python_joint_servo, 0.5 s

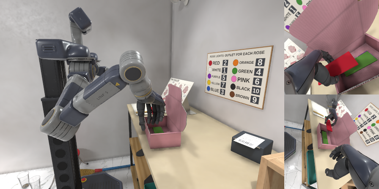R joints 94 62 -50 88 92 -110 -60, 334 -471 201, 0 0 -100, 64 77 0, 42, tips 15 18 124, 21 75 126, 4 75 126, -12 76 121, -27 77 109. L joints -8 75 -82 82 37 -91 81, 471 -135 131, 0 0 -100, -100 9 0, 51, tips 16 -12 124, 24 -78 125, 6 -79 125, -10 -42 59, -21 -41 53. Torso joints 565. Base. Camera 220 -948 414, 20 96 -21, 98 -21 -2
right.servo_j([1.639, 1.080, -0.865, 1.537, 1.613, -1.913, -1.043])
right.gripper.move(0.042)
right.move_thumb(0.015, 0.018, 0.124)
right.move_index(0.021, 0.075, 0.126)
right.move_middle(0.004, 0.075, 0.126)
right.move_ring(-0.012, 0.076, 0.121)
right.move_little(-0.027, 0.077, 0.109)
left.servo_j([-0.140, 1.306, -1.432, 1.439, 0.645, -1.582, 1.421])
left.gripper.move(0.051)
left.move_thumb(0.016, -0.012, 0.124)
left.move_index(0.024, -0.078, 0.125)
left.move_middle(0.006, -0.079, 0.125)
left.move_ring(-0.010, -0.042, 0.059)
left.move_little(-0.021, -0.041, 0.053)
torso.move(0.565)
base.move(0.000, 0.000, 0.000)

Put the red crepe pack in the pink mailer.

right.servo_j([1.638, 1.081, -0.864, 1.540, 1.614, -1.913, -1.039])
right.gripper.move(0.041)
right.move_thumb(0.015, 0.019, 0.125)
right.move_index(0.021, 0.076, 0.126)
left.servo_j([-0.404, 1.271, -1.435, 1.093, 0.597, -1.443, 1.442])
left.gripper.move(0.037)
left.move_thumb(0.016, -0.019, 0.124)
left.move_index(0.024, -0.076, 0.125)
left.move_middle(0.006, -0.076, 0.125)
left.move_ring(-0.010, -0.041, 0.059)
left.move_little(-0.021, -0.041, 0.054)
